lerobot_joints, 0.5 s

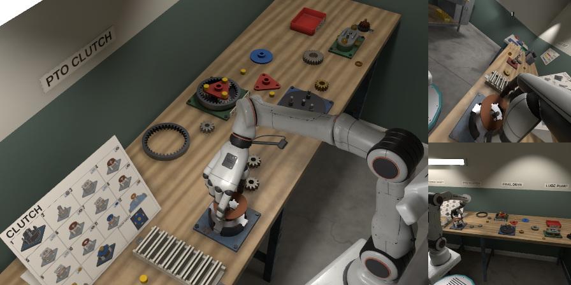R joints -12 7 103 10 94 -137, 464 224 113, 0 2 -100, -34 94 2, 67, tips 21 6 177, 21 127 178, 9 63 94, -14 59 84, -31 58 76. Torso joints 399. Base. Camera -159 778 1275, 53 -42 -73, -62 -78 0
{"j1.pos": -12.0, "j2.pos": 6.8, "j3.pos": 103.3, "j4.pos": 10.5, "j5.pos": 94.2, "j6.pos": -137.1, "grip.pos": 49, "thumb_x.pos": 21.5, "thumb_y.pos": 5.9, "thumb_z.pos": 176.6, "index_x.pos": 21.4, "index_y.pos": 126.6, "index_z.pos": 178.1, "middle_x.pos": 8.8, "middle_y.pos": 62.7, "middle_z.pos": 93.9, "ring_x.pos": -14.3, "ring_y.pos": 58.7, "ring_z.pos": 84.1, "little_x.pos": -30.7, "little_y.pos": 58.1, "little_z.pos": 75.9, "t1.pos": 398.9, "forward.pos": 0.0, "left.pos": 0.0, "turn_left.pos": 0.0}

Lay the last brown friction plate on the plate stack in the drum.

{"j1.pos": -12.1, "j2.pos": 9.9, "j3.pos": 105.4, "j4.pos": 13.7, "j5.pos": 88.7, "j6.pos": -138.3, "grip.pos": 38, "thumb_x.pos": 21.6, "thumb_y.pos": 11.5, "thumb_z.pos": 177.1, "index_x.pos": 21.6, "index_y.pos": 120.3, "index_z.pos": 178.5, "middle_x.pos": 8.7, "middle_y.pos": 62.7, "middle_z.pos": 93.8, "ring_x.pos": -13.7, "ring_y.pos": 58.2, "ring_z.pos": 84.6, "little_x.pos": -30.0, "little_y.pos": 57.5, "little_z.pos": 76.3, "t1.pos": 399.0, "forward.pos": 0.0, "left.pos": -0.1, "turn_left.pos": 0.0}
